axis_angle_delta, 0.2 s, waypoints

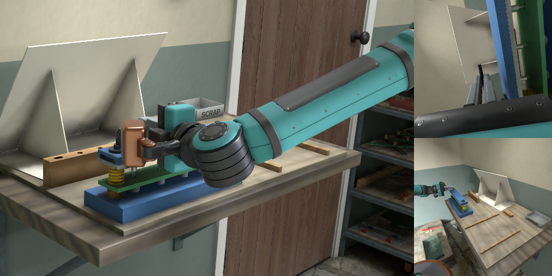R 329 539 168, 97 24 -6, -5 -3 -100, 6. Base. Camera -734 895 493, 87 -39 -29, -39 -92 7

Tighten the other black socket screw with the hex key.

position: -1.0 -0.1 0.0; rotation: 0.04 0.03 -1.00 9.4; gripper: 0.0
base: 0.0 0.0 0.0
